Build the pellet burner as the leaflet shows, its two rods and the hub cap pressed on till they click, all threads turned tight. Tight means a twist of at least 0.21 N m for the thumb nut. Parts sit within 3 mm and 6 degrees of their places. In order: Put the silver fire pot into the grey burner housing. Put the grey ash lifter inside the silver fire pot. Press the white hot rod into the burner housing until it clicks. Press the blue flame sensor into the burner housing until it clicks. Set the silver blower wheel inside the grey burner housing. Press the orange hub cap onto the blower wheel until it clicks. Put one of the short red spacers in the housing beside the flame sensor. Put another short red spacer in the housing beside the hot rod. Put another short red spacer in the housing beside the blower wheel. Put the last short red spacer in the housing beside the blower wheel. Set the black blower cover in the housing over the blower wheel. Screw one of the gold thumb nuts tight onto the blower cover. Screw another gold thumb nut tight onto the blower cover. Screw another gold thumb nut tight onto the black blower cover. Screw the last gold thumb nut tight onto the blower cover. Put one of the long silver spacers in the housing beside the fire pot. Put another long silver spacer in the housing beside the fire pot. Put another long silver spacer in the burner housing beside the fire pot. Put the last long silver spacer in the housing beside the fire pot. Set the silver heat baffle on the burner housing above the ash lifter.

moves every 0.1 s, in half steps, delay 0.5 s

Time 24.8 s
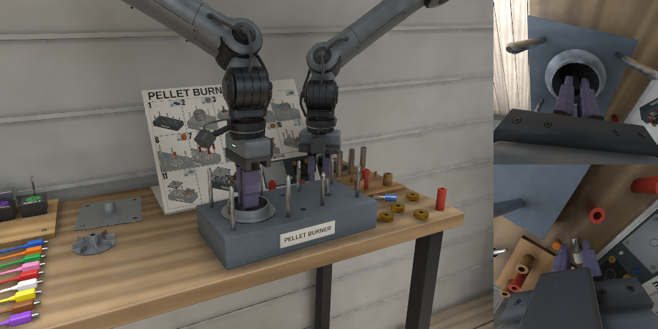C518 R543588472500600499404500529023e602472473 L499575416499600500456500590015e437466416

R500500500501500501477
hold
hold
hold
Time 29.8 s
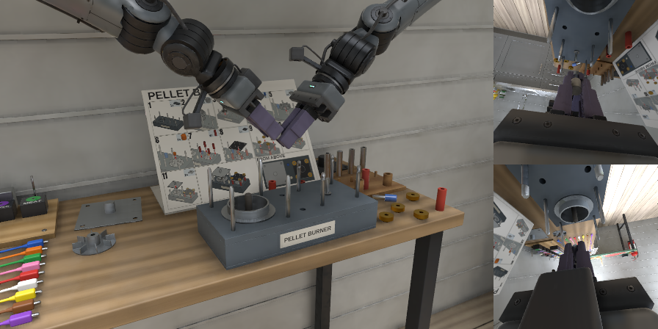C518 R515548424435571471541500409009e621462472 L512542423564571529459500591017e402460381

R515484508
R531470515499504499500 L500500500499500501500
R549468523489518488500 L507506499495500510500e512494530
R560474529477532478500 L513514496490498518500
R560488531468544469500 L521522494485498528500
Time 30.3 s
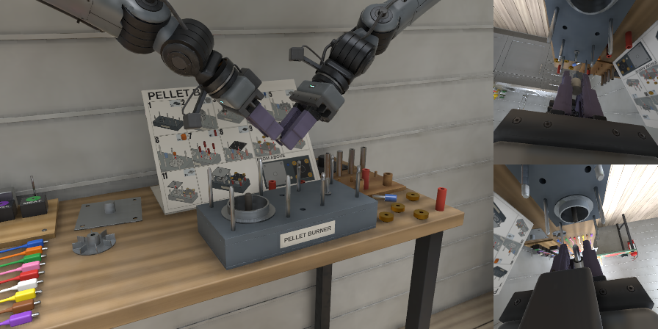C518 R515548424435571471541500409025e621462472 L512542422564571529459500591017e402460381

R556504527464554465500 L527526491482498536500
R552508526464560465500 L527528491479496542500e599492629
R554510526466562464500 L526530489480496543500e624490628
R554510526467562465500 L526532489480496543500
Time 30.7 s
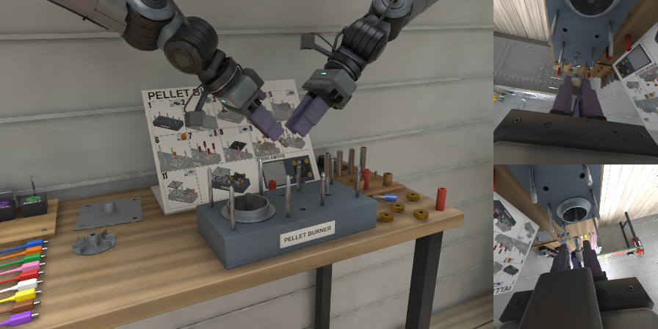C518 R522543426436572472536495407025e629456470 L513543422562574528459500591017e403460383

R552510526468564467500e519482491 L526538489480496543500
R553510527471566467500e514482492 L526554489482496542500
R553510527474568467500e519484491 L521566491483496538500
R553510524477570470500 L513560490489498524500
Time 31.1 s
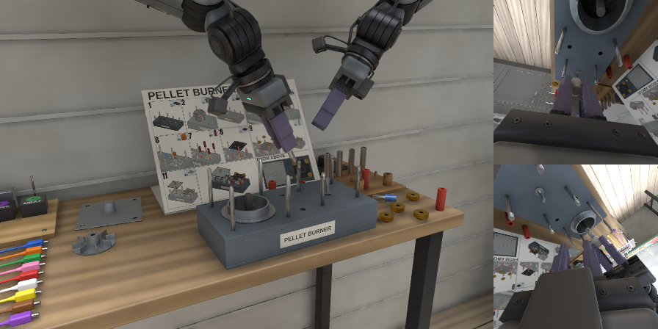C518 R534542433445580476493467406025e638450466 L518548420541590518457502590017e418459405

R553508524480570470500 L504544496
R550508524481570471500 L497524500
R550508527482572473500
R553508527485572473500 L500500500
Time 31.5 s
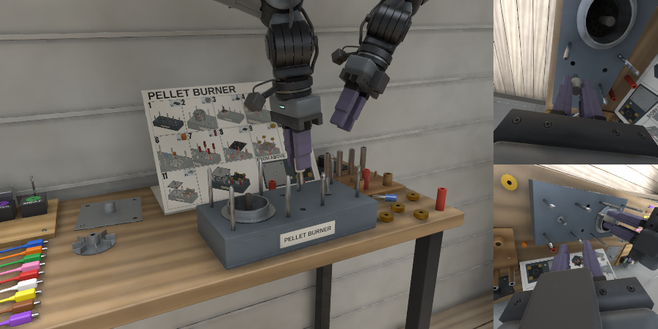C518 R548544440457588481436456437025e642447463 L524559418507600504453499589017e448461424

R553508527488574473500
R553508527491576476500e507490493
R554510526492576477500
R554508526495574477500
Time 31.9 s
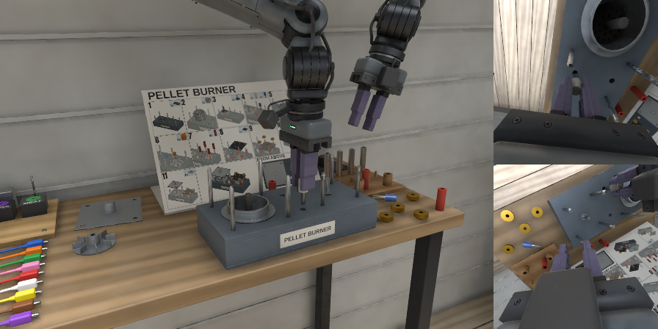C518 R559546445469594487406467488025e646444460 L525567417499600501453499588017e460467425

R553508527498576477500
R552508526501574480500
R550506524502570482500
R539504518503556486500
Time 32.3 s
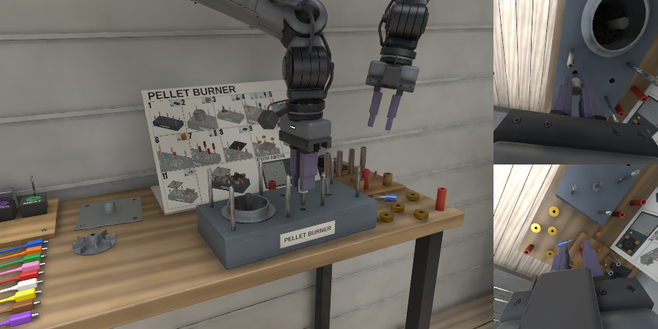C518 R571548451481598492411487544025e649443458 L525567417500600501453499588017e459467425

R525504512503540492500
R514502506502520496500
hold
hold
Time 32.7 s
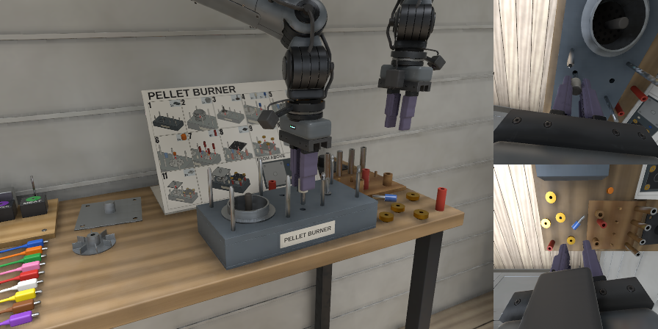C518 R583550457494600498448499585025e651442456 L525567417500600501453499588017e459467425

R499500501500500500500
hold
L500504500
L500508500
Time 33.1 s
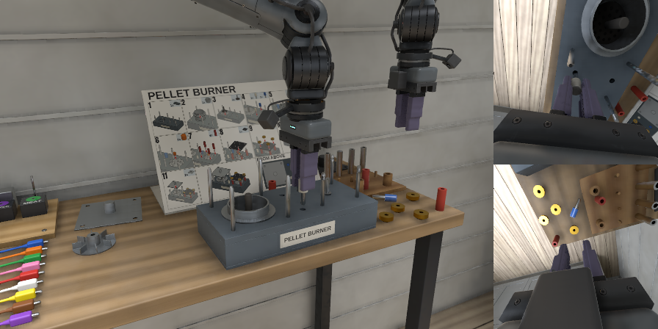C518 R588550459500600500470500596025e652442455 L525567417500600501453499588017e459467425

L500512500
L500512500
L500510500
L500510500
L499508499
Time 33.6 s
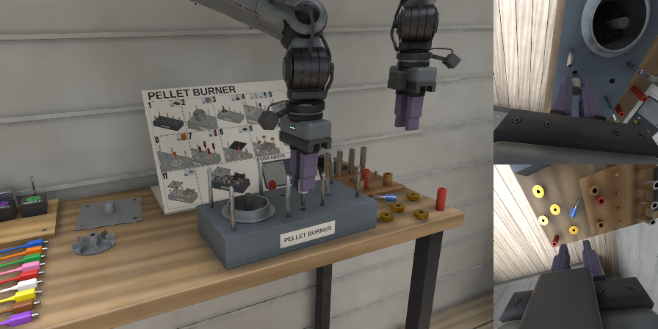C518 R588550459500600500470500596025e652442455 L525568417500600501453499588017e459467425

hold
L500500500
hold
hold
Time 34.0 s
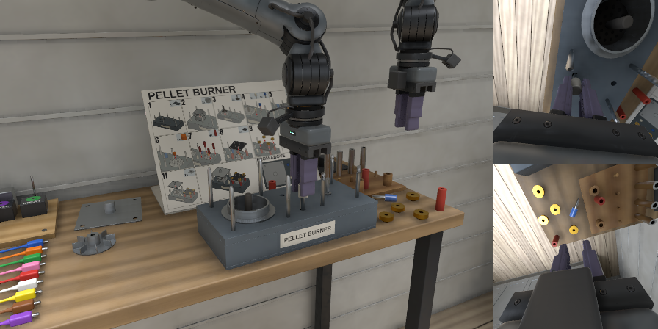C518 R588550459500600500470500596025e652442455 L525570417500600501453499588017e460469424

L500510500
L500524500
L500528500
L500524500
L500522500
L500520500
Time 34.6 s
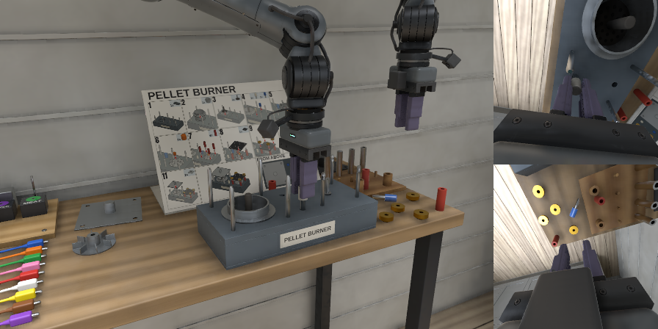C518 R588550459500600500470500596025e652442455 L525571417500600501453499588017e460469424

L499520501501498499500
hold
L499510501e504498502
L499498501
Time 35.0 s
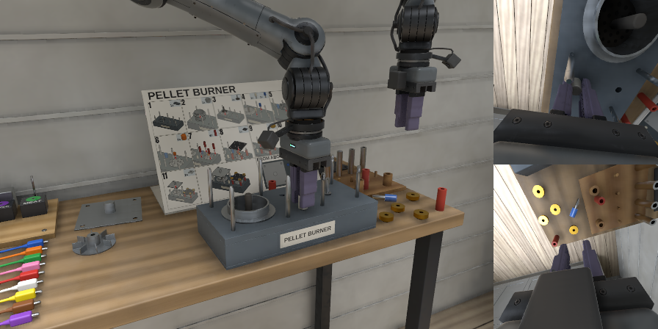C518 R588550459500600500470500596025e652442455 L525576417500600501453499588017e460472422

L499494501
hold
hold
hold
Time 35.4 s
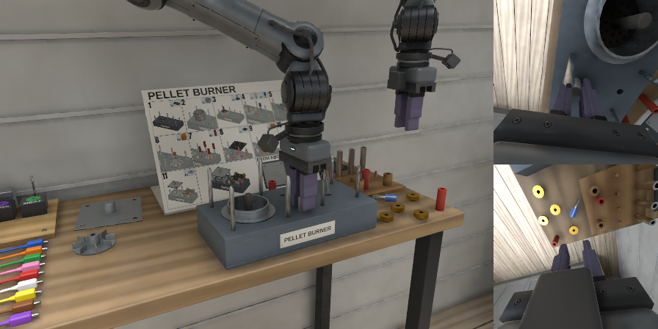C518 R588550459500600500470500596025e652442455 L525577417500600501453499588017e460473422

L499494501500500500515
hold
hold
hold
R500502500500500500506
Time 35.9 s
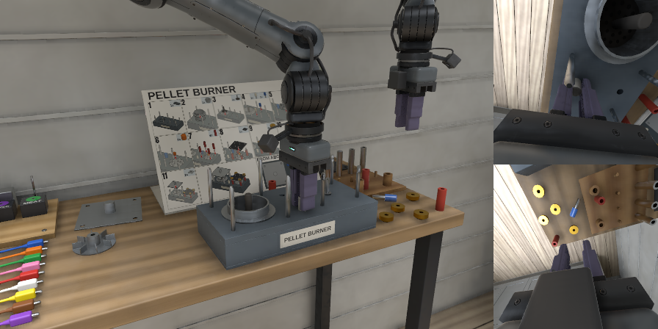C518 R588550459500600500470500596025e652442455 L525577417500600501452499588017e460472423

R499506499500488500500 L501484499
R499510499500470500500 L500462500
R496516498500452500500 L494438500
R496522498500436500500e485504514 L489418497
R494526497500426500500 L471414492
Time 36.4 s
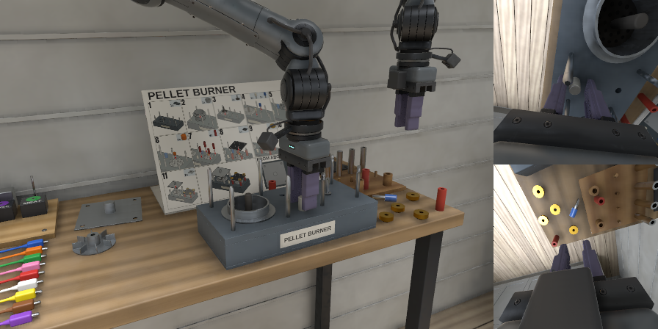C518 R588550459500600500470500596025e652442455 L525576417500600501453499588032e460471423

R494526500500422500500 L448422486e456426514
R493528496500422500500 L424444478e442422505
R493526498500422500500 L410472475499498501500e420450485
R494526497500422500500 L403490470
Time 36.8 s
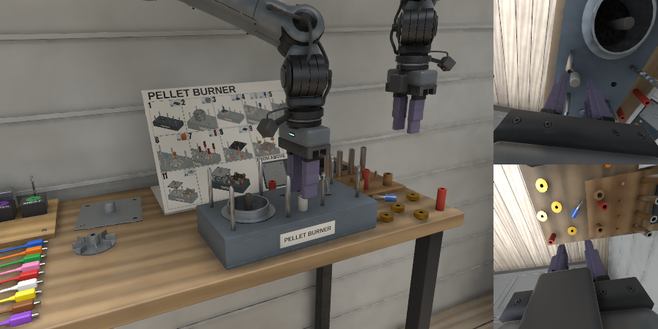C518 R588552459500600500451500587031e651443456 L525568417501600501452499588032e458468424

R494526497500422500500 L399496472499498501500e395490447
R494526497500422500500 L400498473e396492436
R494526497500422500500 L400500473
R496526498500422500500e490518504 L400498473500498500500
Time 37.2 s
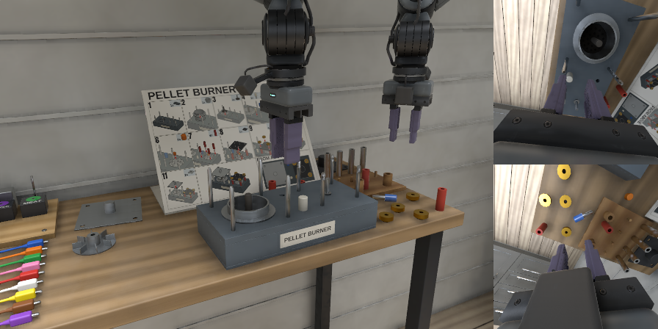C518 R586558459500600500411500546031e647445459 L514552414500600502453499588032e448453426

R496526498500422500500e490518504 L400498470
R494528497501422501500e484512509 L402498472500498500500e416482390
R493526498501422501500e487514507 L402498474e419494367
R494528500500424500500e489520502 L402498472499498501500e430496362
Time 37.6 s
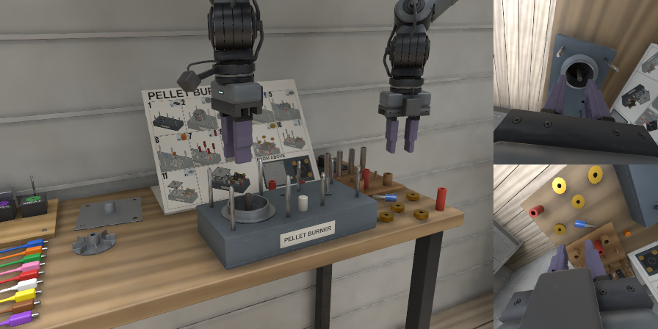C518 R585564458500600500401500488031e643447462 L492550408500600501451499587032e426450416

R496532496500426500500 L405498472e447488368
R496534498500446500500 L423498479500498500500e469496386
R499538501500474500500 L444500487
R501530501 L468502492
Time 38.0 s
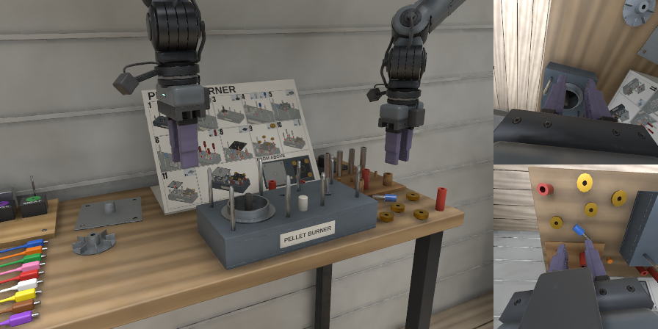C518 R584570457500600500425500434031e640450464 L470550402500600501450499587032e405445395

R501512499 L489500497
hold
hold
R500518500500500500500 L500500500
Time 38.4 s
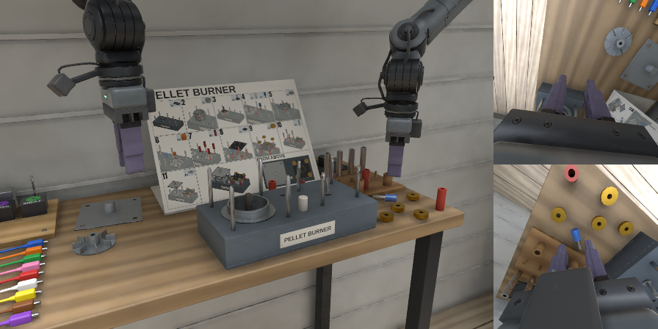C518 R583577457500600500467500406031e637454465 L451549397500600500449500586032e393444366

R500534500500498500500
R500542497
R500544500e487530495
R500538500e492530491
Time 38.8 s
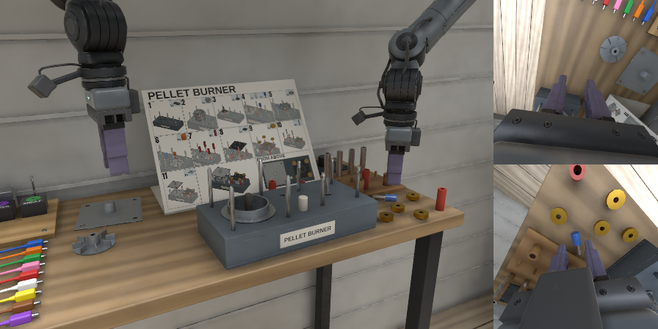C518 R583581457500600500470500405031e635456466 L446549396500600500449500586032e392443360

R500526500e496522493
R501514501
hold
hold
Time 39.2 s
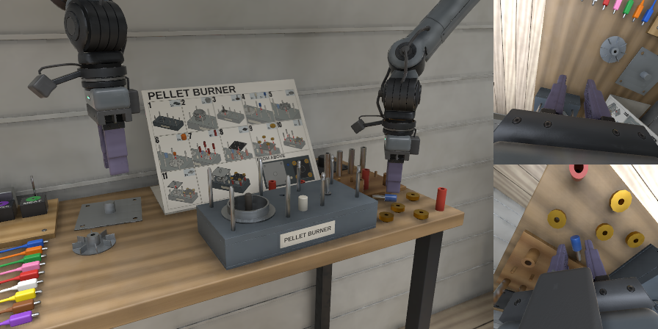C518 R583587457500600500471500404031e633460466 L446549396500600500449500586032e392443360

R499498501500500500478
hold
R500500500
R500502500
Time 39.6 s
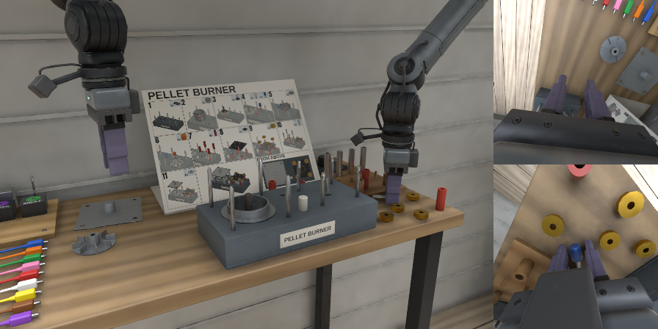C518 R583593457500600500471500404031e631465465 L446549396500600500449500586032e392443360

hold
hold
hold
hold
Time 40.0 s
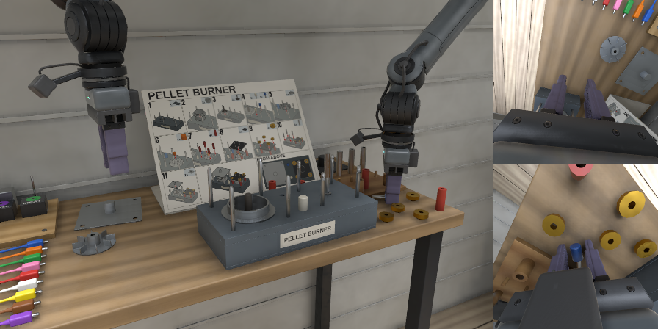C518 R583593457500600500471500404024e631465465 L446549396500600500449500586032e392443360

R503478497
R504460493
R507482490
R509514486
R506526489
R503524497500500500511
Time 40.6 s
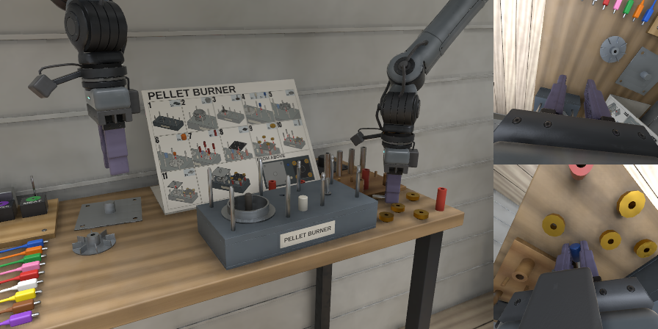C518 R583593457500600500471500404017e631465465 L446549396500600500449500586032e392443360

hold
R500504500
hold
hold
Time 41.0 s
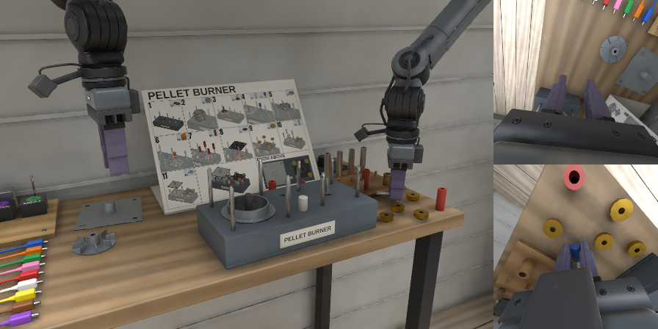C518 R585591455500600500471500404017e634463464 L446549396500600500449500586032e392443360

hold
hold
hold
hold
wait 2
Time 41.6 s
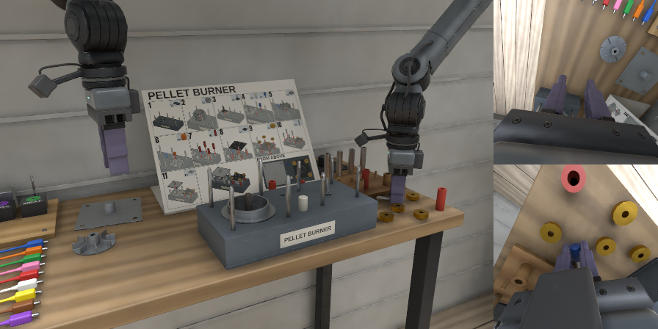C518 R585593455500600500471500404017e633465464 L446549396500600500449500586032e392443360

hold
R499474501
R494448503500500500490
R477428511
R460428513
R463466510
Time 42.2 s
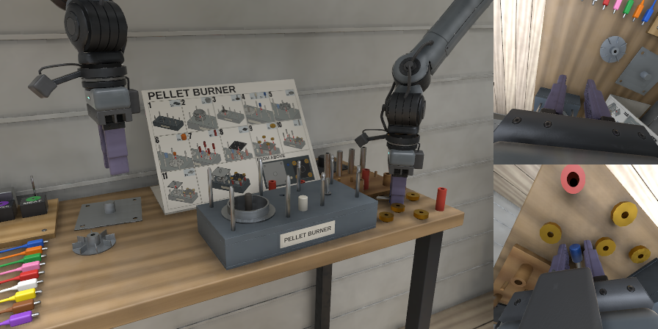C518 R585593455500600500471500404028e633465464 L446549396500600500449500586032e392443360

R479510506
R490518501
hold
hold
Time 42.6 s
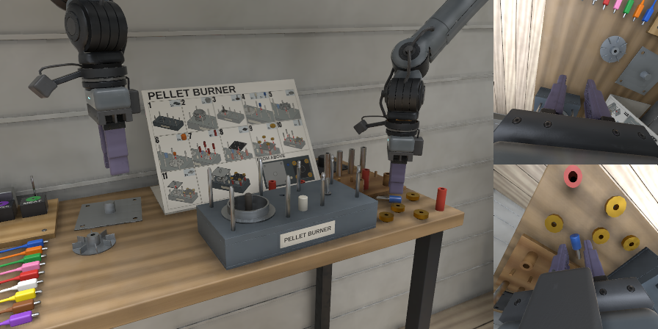C518 R584586455500600500471500404028e636460464 L447549396500600500449500586032e392443360

hold
hold
hold
R500518500
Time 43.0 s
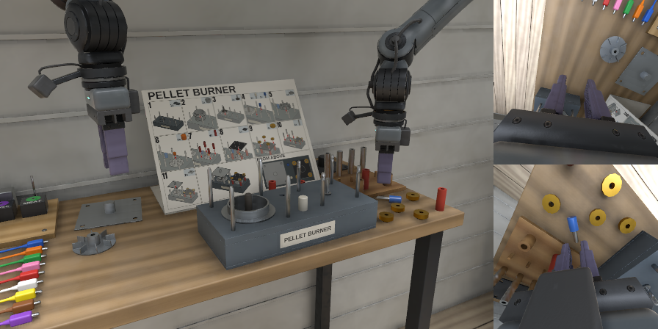C518 R577581457500600500471500404018e633460466 L446549395500600500449500586032e392443360

R499536501
R497542500
R500542500
R500538500
R500528500
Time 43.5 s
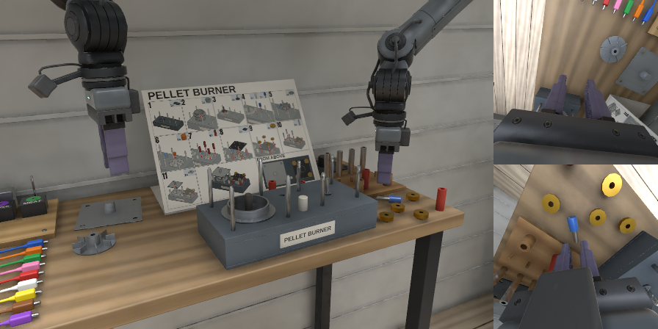C518 R577581457500600500471500404018e633460466 L447549396500600500449500586032e392443360

R500514500
hold
hold
R500500500500500500482
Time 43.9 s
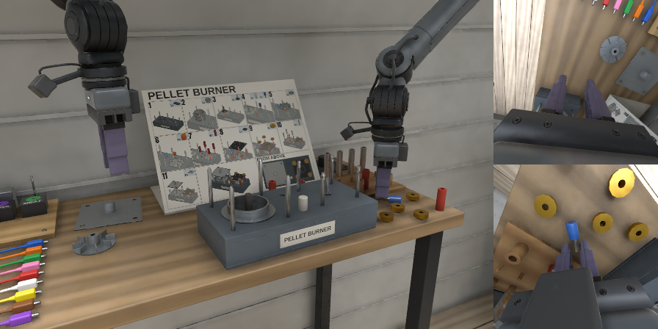C518 R577589457500600500471500404018e629465466 L446549396500600500449500586032e392443360

hold
hold
hold
hold
hold
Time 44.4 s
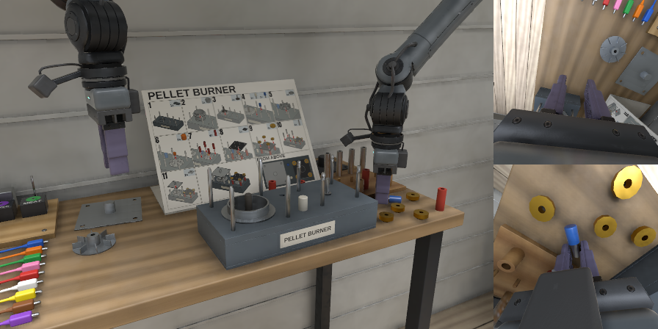C518 R577593457500600500471500404018e628467466 L446549396500600500449500586032e392443360

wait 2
R499476499500502500500e507484504 L524494511503502492500
R492450494500510503500e518468505 L553490521508502482500
R475428488495530510500 L581484534514504474500
R454416475491552514500 L599478541517506468500
R443412469487562515500 L609474543518506464500
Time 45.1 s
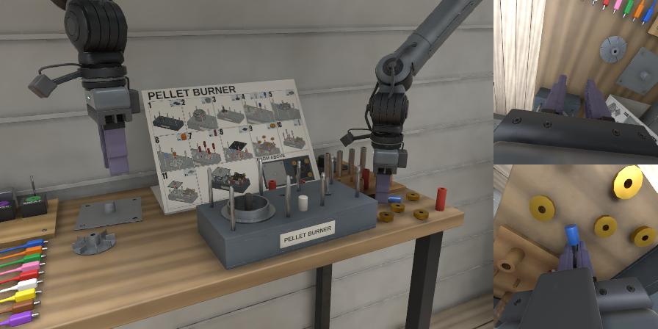C518 R577593457500600500471500404009e628467466 L446549396500600500449500586032e392443360

R440412469483566516500 L610474544518506461500e504516510
R439416467478570515500 L610474544519506462500e507522516
R435424466476572515500 L609472546519506462500e508528517
R432442463473574515500 L606472543519506462500e509532519
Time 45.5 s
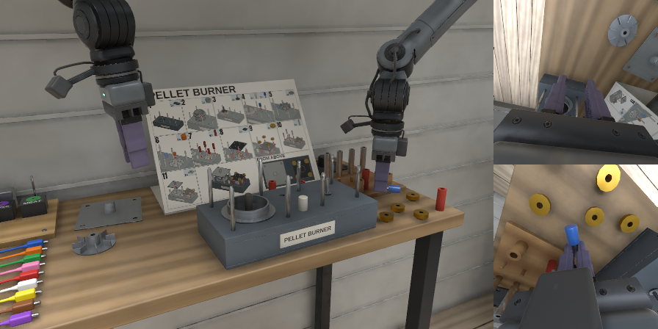C518 R574584456496600499461497408009e632462466 L457547400512599506450501587032e393444360

R432460463468574513500 L601472540521504464500e514536520
R430474461464572512500 L580478532518504472500e512534516
R429482463461572512500 L555484523512502481500
R429486463460572510500 L528492512506500489500
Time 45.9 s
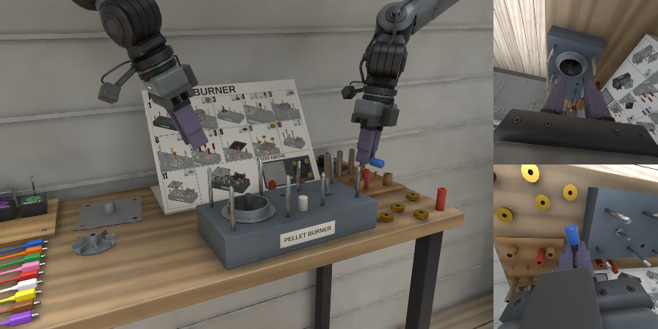C518 R561564449482598492422481440009e637457464 L481542410539590517455502589032e394448364

R432486463456570509500 L508498503
R432486463453566506500
R433486464450564506500e482528498
R433484464449562504500
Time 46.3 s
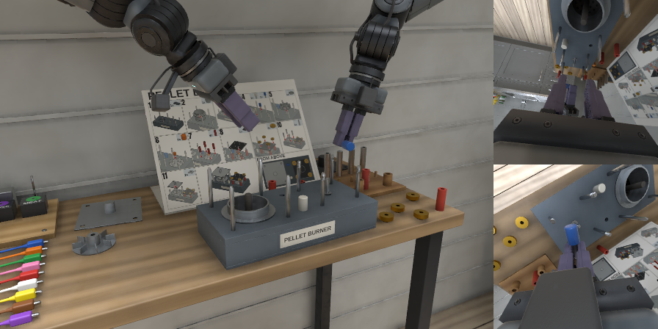C518 R546554440466593484406465496009e637458464 L502536418560575527459501591032e396456368

R439486467449556501500
R451488472458542502500
R467492482470530501500
R483496491484516501500
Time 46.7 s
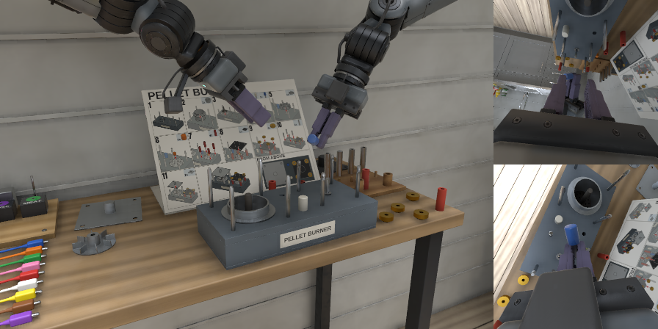C518 R533552433452585478419467548009e634465463 L506535419564571529459500591032e397458369

hold
hold
hold
L514516506
